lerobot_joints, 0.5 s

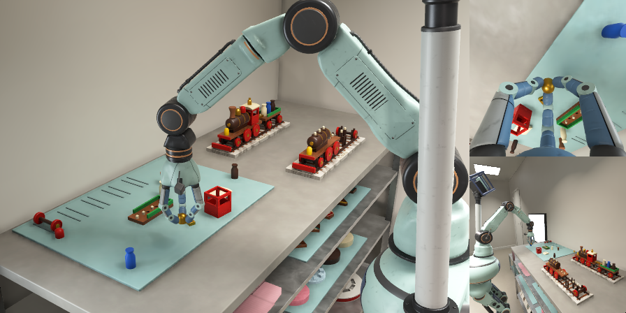R joints -18 31 95 -3 48 12, 485 167 88, -2 0 -100, 99 13 -2, 18, tips 0 -16 146, 15 9 146, -15 9 146. Torso joints 286. Base. Camera -183 981 683, 50 -78 -39, -84 -54 1
{"j1.pos": -18.4, "j2.pos": 30.9, "j3.pos": 95.0, "j4.pos": -2.7, "j5.pos": 48.4, "j6.pos": 12.4, "grip.pos": 13, "thumb_x.pos": 0.0, "thumb_y.pos": -16.2, "thumb_z.pos": 146.3, "index_x.pos": 15.0, "index_y.pos": 9.0, "index_z.pos": 146.4, "middle_x.pos": -14.9, "middle_y.pos": 8.9, "middle_z.pos": 146.4, "t1.pos": 286.3, "forward.pos": 0.0, "left.pos": 0.0, "turn_left.pos": 0.0}

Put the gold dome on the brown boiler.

{"j1.pos": -6.0, "j2.pos": 27.1, "j3.pos": 97.2, "j4.pos": -1.3, "j5.pos": 54.6, "j6.pos": 1.4, "grip.pos": 3, "thumb_x.pos": 0.0, "thumb_y.pos": -13.5, "thumb_z.pos": 145.1, "index_x.pos": 11.3, "index_y.pos": 7.1, "index_z.pos": 144.9, "middle_x.pos": -11.3, "middle_y.pos": 7.0, "middle_z.pos": 144.9, "t1.pos": 286.2, "forward.pos": 0.0, "left.pos": 0.0, "turn_left.pos": 0.0}
